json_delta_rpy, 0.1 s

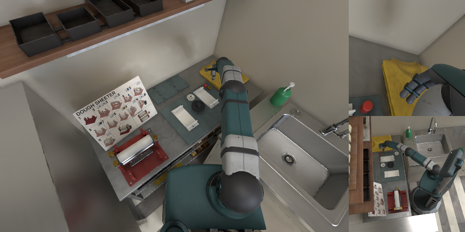R 841 -99 145, 0 0 -100, 99 -15 0, 37, tips 15 21 124, 24 73 125, 7 73 125. Base. Camera 9 174 931, 53 1 -85, 1 -100 0

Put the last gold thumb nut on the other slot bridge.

{"arm": {"position": {"x": 0.1, "y": 0.1, "z": -8.6}}}
